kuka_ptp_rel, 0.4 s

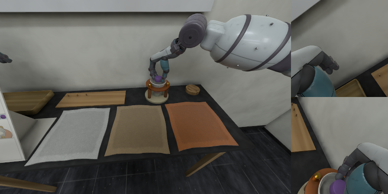R joints 128 53 -80 115 81 -66 24, 726 -118 137, 0 0 -100, 77 64 0, 33, tips 22 29 153, 30 83 154, 6 83 154. L joints 79 69 0 106 71 -101 15, 659 557 259, 0 0 -100, -100 0 0, 119, tips 21 13 152, 30 -130 154, 6 -130 154. Torso joints 280. Base. Head -5 42. Camera 261 -7 415, 74 -6 -67, -9 -100 0

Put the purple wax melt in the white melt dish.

R: PTP_REL {A1 -0.67, A2 0.10, A3 -0.16, A4 0.26, A5 -0.70, A6 0.45, A7 0.18}
R: GRIP(18.5)
